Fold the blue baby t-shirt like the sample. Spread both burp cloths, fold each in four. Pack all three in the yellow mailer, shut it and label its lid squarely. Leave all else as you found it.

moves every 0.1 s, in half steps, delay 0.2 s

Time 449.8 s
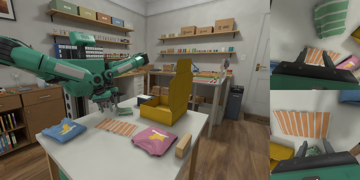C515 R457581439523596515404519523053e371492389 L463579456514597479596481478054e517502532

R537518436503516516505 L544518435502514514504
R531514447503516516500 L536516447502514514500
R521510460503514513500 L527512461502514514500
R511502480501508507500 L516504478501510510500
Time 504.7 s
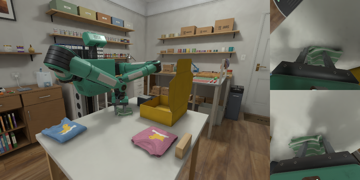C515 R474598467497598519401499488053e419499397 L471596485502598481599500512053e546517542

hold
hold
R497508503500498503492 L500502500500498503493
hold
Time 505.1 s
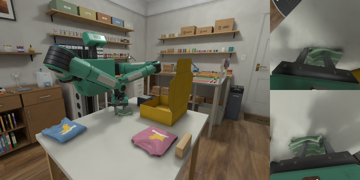C515 R474598467498598519401500488053e419500397 L471597485503598481599499512053e546519541

R496508501
L498504501500500500500
R496508501500500503493 L498504501500500500492
hold
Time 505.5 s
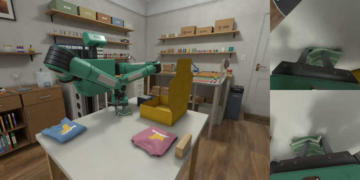C515 R474598467498598519401501487045e419500397 L471597485503598481599500513046e546519542

hold
hold
R494508502501500504493 L498502501500500503493
hold
hold
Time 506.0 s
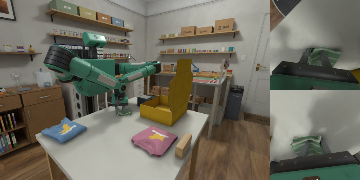C515 R474598467499598518401501487032e419500397 L472597485503598481599499513032e546519541

hold
R493508501500500503492 L497502500500500500493
hold
hold
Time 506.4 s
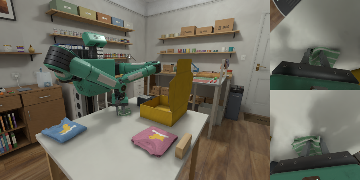C515 R474598467498598519401501487032e419500397 L472597485503598481599500513032e546519542

L498502501
R496508501
hold
hold
R496508501500500503493 L498502501500500503493
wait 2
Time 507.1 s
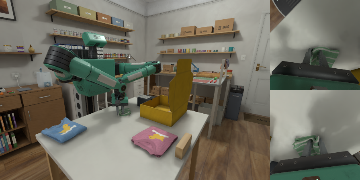C515 R474598467498598519401501487025e419500397 L471597485503598481599499513025e546519541

R493510501
R493510501500500503493 L497504500500500500493
hold
L498502501
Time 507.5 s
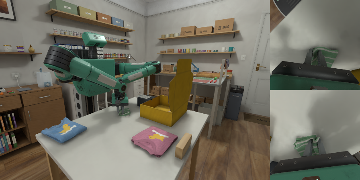C515 R474598467498598519401501487019e419500397 L472597485503598481599500513018e546519542

R496510501500500503493 L498502501500500500496
hold
hold
hold
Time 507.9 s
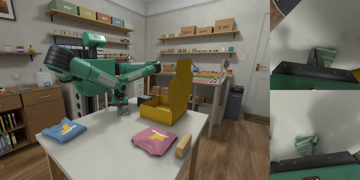C515 R474598467498598519401500487010e419500397 L471597485503598481599499513007e546519541

R497510500500500503495 L498502501500500503495
hold
R498510501
R498510501500500500500
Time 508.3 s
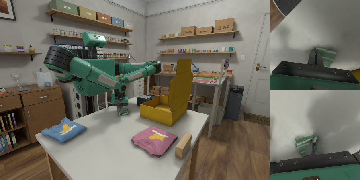C515 R474598467497598519401500487009e419500397 L471597485503598481599500513004e546519541

hold
hold
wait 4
R501498502 L503492503
R504484502 L507478502
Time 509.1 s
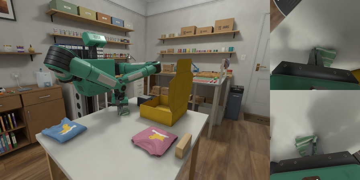C515 R474598467497598519401500487009e419500397 L471597485502598481599500513004e547519542

R508468503 L510464502e502470514
R508456506 L508456503
R511450506 L511452504
R515448505500502500500 L515450503
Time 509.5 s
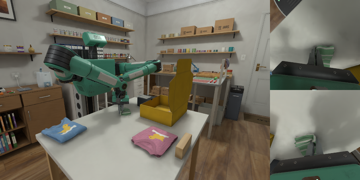C515 R475595467497598519401499487008e419499397 L473593485502598481599500513004e547516544

R522442504500506500500 L525442505500506500500
R528436505500510500500 L535434504500512500500
R533430508500512500500e504462517 L542430506500514500500
R539426508500514500500e507460520 L548428506500514500500
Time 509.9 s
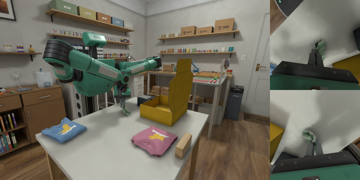C515 R479582468498598519400499490008e418494399 L477580486501598481600500510004e548509550

R539424508500516500500e509468519 L551426506500514500500
R536426508500518500500 L551426506500516500500
R536426508500518500500 L551428506500518497500
R536430508500518500500 L549430505499518498500
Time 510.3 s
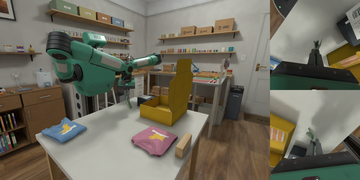C515 R488567469499598519400499501006e419486402 L488565487499598481600501499004e550502563

R531438508500518500500 L541438504500518500500e500484543
R521454506500516500500 L531454505500516500500
R510474502502510499500 L517474501500510500500
R503492500
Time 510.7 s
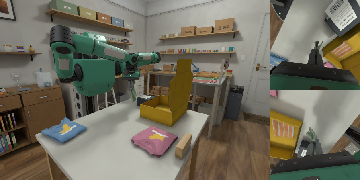C515 R495553470501598519401499514006e420479407 L497551488497598481599501486003e551498575

L499500498502502499500
hold
hold
hold
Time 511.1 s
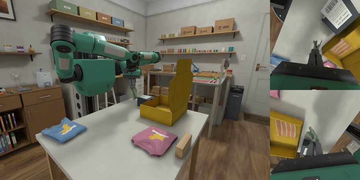C515 R496551470502598519401499517006e420478408 L499549488496598482598500482003e551498576

hold
hold
L497500500
hold
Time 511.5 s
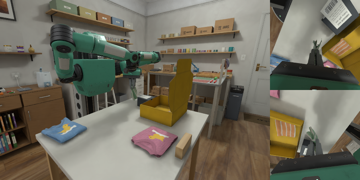C515 R496551470502598519401499517006e420478408 L499549488497598482598500483003e551497576

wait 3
R518498503499506498500 L520498501499506498500
R541498504499514498500 L544498502499512498500
R559498507499516498500 L565498505499514498500
R568498508499516498500 L575498504499516498500
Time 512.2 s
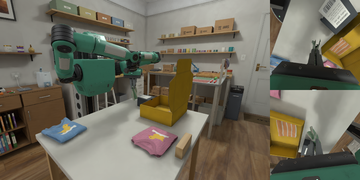C515 R497551470503598519402499519006e421478408 L500549488497598482598500481003e551498577

R573496508499514498500 L583498504499516498500
R577496510500514497500 L589498505499514498500e503518537
R582496509499516496500 L593498504497514497500
R586498507499516496500 L596498504499516496500
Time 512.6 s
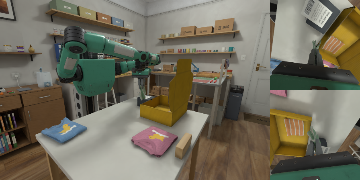C515 R514551472505598518405500531006e431478414 L519549489495598481595499469003e552503585

R589498508499516496500 L599498504500516497500
R590498506500516497500 L602498502500514497500
R588496503497516497500 L599498498499514496500e501510502
R584496502497514497500 L595498497499516496500e502506496
